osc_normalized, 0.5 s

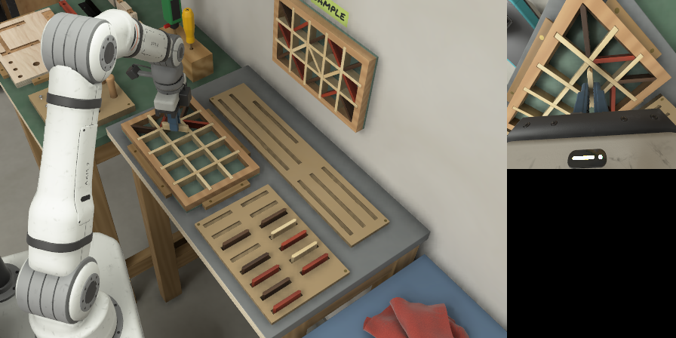R 367 439 40, 0 0 -100, 50 87 0, 7. Camera 196 -602 1049, 23 62 -75, 94 -34 0

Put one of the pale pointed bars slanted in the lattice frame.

[-0.002, -0.004, -0.110, 0.000, 0.000, 0.000, 1.00]
